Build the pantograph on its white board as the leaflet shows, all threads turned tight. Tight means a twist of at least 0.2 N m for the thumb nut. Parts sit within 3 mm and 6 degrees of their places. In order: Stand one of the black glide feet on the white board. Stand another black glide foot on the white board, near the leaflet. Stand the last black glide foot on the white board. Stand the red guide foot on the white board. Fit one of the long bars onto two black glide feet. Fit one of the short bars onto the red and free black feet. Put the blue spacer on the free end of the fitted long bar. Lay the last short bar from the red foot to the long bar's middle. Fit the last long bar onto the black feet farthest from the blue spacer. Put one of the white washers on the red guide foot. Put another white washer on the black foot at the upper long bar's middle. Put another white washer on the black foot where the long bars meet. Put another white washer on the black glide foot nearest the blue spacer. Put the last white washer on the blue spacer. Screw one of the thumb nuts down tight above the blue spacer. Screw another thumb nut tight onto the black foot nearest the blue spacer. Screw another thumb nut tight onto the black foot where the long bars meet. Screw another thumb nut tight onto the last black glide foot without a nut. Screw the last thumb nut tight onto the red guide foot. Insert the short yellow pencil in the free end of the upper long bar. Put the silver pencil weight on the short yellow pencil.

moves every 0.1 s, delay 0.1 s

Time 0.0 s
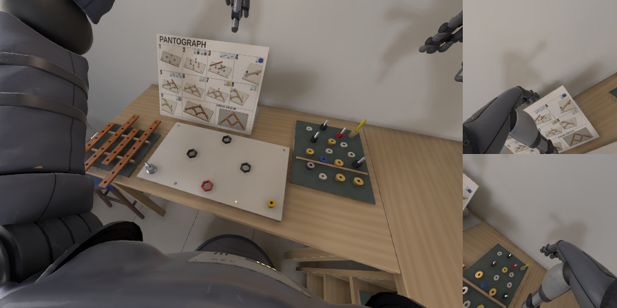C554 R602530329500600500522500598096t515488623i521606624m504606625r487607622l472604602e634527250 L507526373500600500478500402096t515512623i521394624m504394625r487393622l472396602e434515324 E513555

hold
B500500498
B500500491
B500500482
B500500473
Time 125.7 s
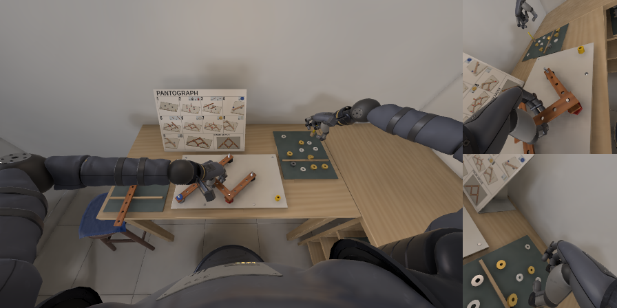C552 R593622373500600500460500592026t516518607i516575607m506544574r490540566l479539559e631551281 L487639321500600501427500431020t514471624i523436625m506436625r490457556l478458551e394567289 E491553

L500501500500497500500
L500502500
hold
hold
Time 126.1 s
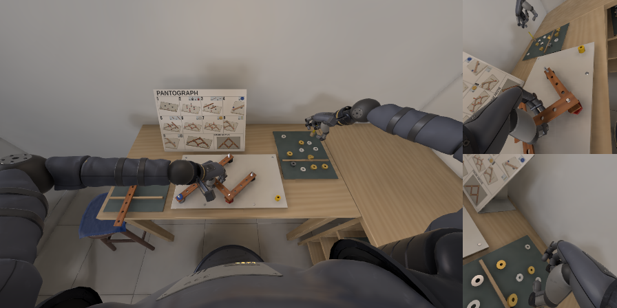C552 R593622373500600500460500592026t516518607i516575607m506544574r490540566l479539559e631551281 L487640321500600501430500429020t514471624i523436625m506436625r490457556l478458551e394569288 E491553

hold
L500505500
L500509499
L500508499
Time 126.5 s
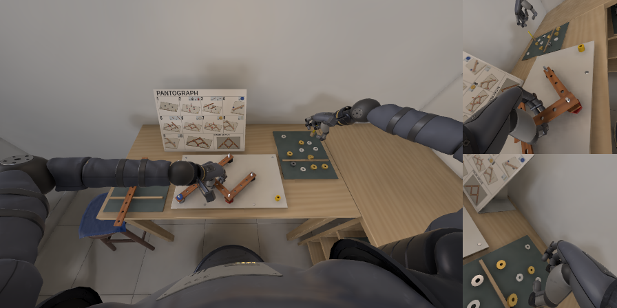C552 R593622373500600500460500592026t516518607i516575607m506544574r490540566l479539559e631551281 L487642321500600501430500429020t514471624i523436625m506436625r490457556l478458551e394570288 E491553

L500506500t502483495i499508498m500509496e502501501
Lt501494499i500503500m500503499
Lt500501500i500499500m500499500
Lt500502500i500498500m500498500
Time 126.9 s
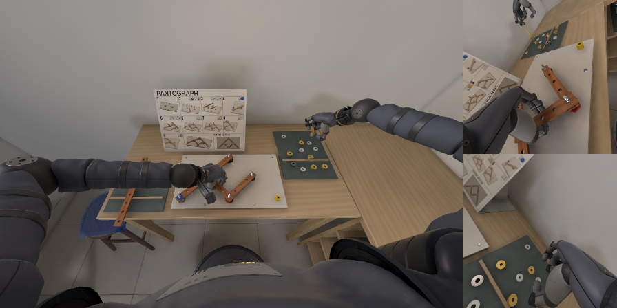C552 R593622373500600500460500592026t516518607i516575607m506544574r490540566l479539559e631551281 L487644321500600501430500429024t514473624i523434625m506434625r490457556l478458551e395570288 E491553

Lt500503500i500497500m500497500
Lt500504500i500496500m500496500
hold
L500500500m500497500r500502504l500502503
Lt501501500r500501504l500501503
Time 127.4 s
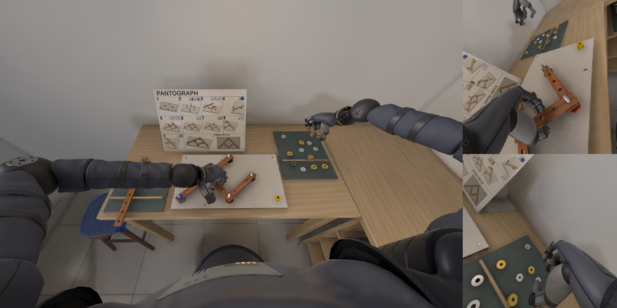C552 R593622373500600500460500592026t516518607i516575607m506544574r490540566l479539559e631551281 L487644321500600501430500429032t514477624i523430625m506430625r490457557l478458551e395570288 E491553

Li500499500r500502507l501502506
Ll500501502
Lr500500504l501502503
Lr500500502l501501503
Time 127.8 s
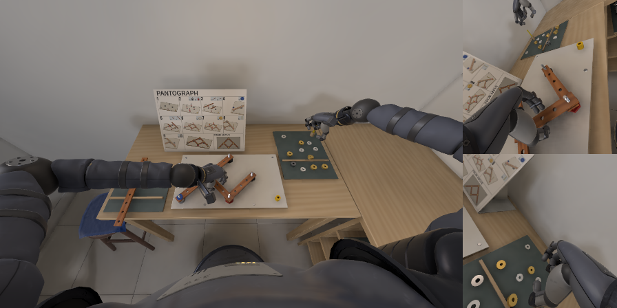C552 R593622373500600500460500592026t516518607i516575607m506544574r490540566l479539559e631551281 L487644321500600501430500429033t515477624i523429625m506429625r490459563l478460556e395570288 E491553

L500499500r500500502
L500493500l500500502
L497485500t500499500r500501501l500500501
L486478501500503500500t500495499i500502500m500503499
